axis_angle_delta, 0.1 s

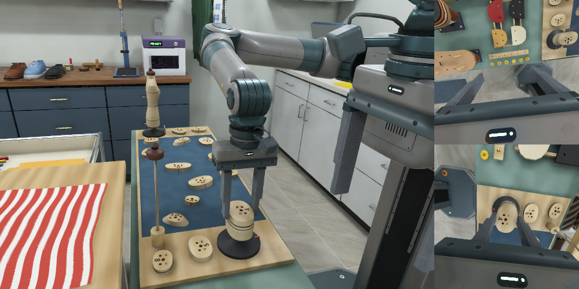R 532 64 109, 0 0 -100, 100 -2 0, 56. L 474 352 298, 0 0 -100, 0 -100 0, 128. Base. Camera 741 579 509, -25 -88 -40, -96 26 3

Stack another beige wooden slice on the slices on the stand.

right position: 0.0 0.0 -0.3; gripper: 5.1
left position: 0.0 0.0 0.0
base: 0.0 0.0 0.0
